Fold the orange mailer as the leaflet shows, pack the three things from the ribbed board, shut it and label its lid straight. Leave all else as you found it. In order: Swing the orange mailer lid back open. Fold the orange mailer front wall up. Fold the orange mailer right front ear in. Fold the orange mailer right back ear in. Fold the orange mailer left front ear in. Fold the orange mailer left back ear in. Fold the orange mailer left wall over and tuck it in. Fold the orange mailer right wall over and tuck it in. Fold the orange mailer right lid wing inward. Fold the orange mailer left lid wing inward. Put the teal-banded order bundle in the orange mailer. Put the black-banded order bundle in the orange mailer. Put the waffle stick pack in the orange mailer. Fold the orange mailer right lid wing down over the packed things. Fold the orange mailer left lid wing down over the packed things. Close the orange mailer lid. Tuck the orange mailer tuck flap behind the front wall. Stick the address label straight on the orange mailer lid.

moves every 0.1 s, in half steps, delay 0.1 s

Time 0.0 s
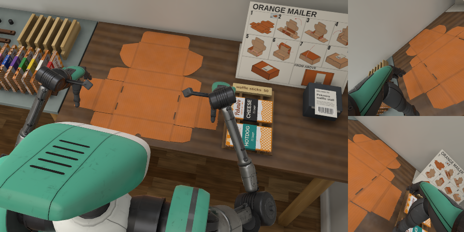C559 R537750413500600501519499598096t515488623i521606624m504606625r487607622l472604602e559746321 L423746426501600500480500402096t515512623i521394624m504394625r487393622l472396602e375752352

hold
R498482498 L504492499
R496456499 L510482501
R496448499 L514478502
R496466499502496500500 L517482504
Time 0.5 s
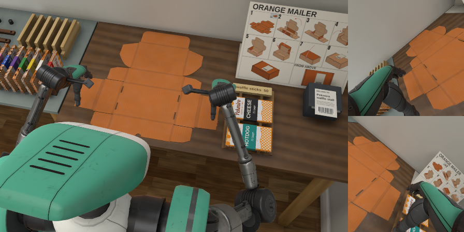C559 R536743413500600501519499598096t515488623i521606624m504606625r487607622l472604602e559744324 L424743426500600500480500402096t515512623i521394624m504394625r487393622l472396602e376751355

R496482497504492499500 L517486504502502500500
R496488497504490499500 L516488502502504500500
R496490497506486499500 L514490500504506499500
R496492497508480499500 L512492500504508499500
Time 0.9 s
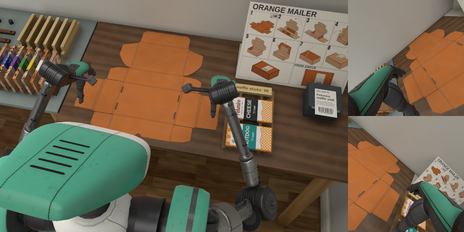C559 R535740413500600504512496599096t515488623i521606624m504606625r487607622l472604602e560743324 L428740426500600502478502403096t515512623i521394624m504394625r487393622l472396602e378750357

R497494494510476499500 L512492502504508499500
R497494494512474500500 L512492502504508497500
R497496496514470502500 L512496500506510497500
R497498496514466502500 L512496500506512499500
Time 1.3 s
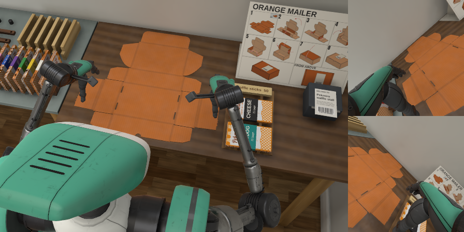C559 R535739412499599512493488599096t515488623i521606624m504606625r487607622l472604602e562744319 L430739427502600505471505404096t515512623i521394624m504394625r487393622l472396602e378750357

R497498496510474501500 L508498499504508499500
R500498498506488501500 L504498499502504500500
L500500500
hold
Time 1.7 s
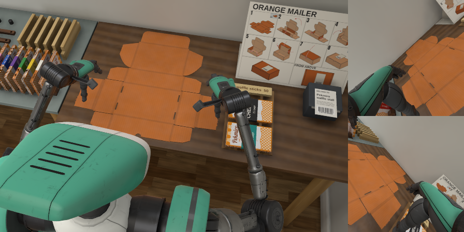C559 R534739412497598518481482597096t515488623i521606624m504606625r487607622l472604602e563745315 L431739427502600507467507406096t515512623i521394624m504394625r487393622l472396602e378750357

hold
B497503500
B489510499
B480518499
R491494493 B475522499
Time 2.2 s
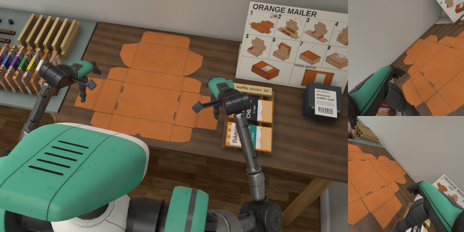C559 R531740409496598517482483597096t515488623i521606624m504606625r487607622l472604602e559745312 L428739425502600506467506406096t515512623i521394624m504394625r487393622l472396602e374750354

B478520499
B487511499
hold
hold
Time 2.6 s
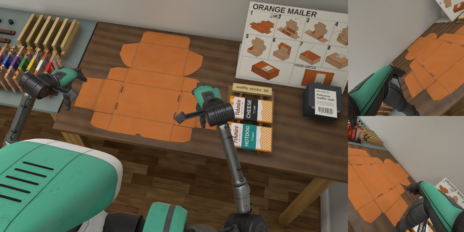C559 R523738403497598518482482597096t515488623i521606624m504606625r487607622l472604602e552745306 L420739418503600507467507406096t515512623i521394624m504394625r487393622l472396602e367750349

hold
hold
hold
hold
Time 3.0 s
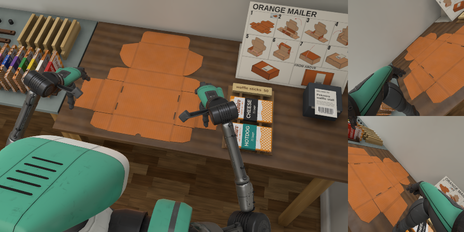C559 R524739404497598518482482597096t515488623i521606624m504606625r487607622l472604602e552745307 L421739419502600507467507406096t515512623i521394624m504394625r487393622l472396602e368750349

hold
hold
hold
hold
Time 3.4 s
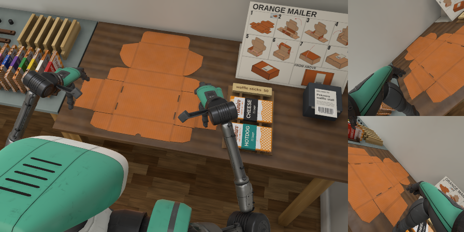C559 R524739404497598517482482597096t515488623i521606624m504606625r487607622l472604602e552745307 L421739419502600506467507406096t515512623i521394624m504394625r487393622l472396602e368750349

R500494498 L500496498
R500482498e507476495 L500482498e496480499
R500464498502500500500e513450488 L500462498502500500500e493458495
R500450498e512434486 L500450498e491442491
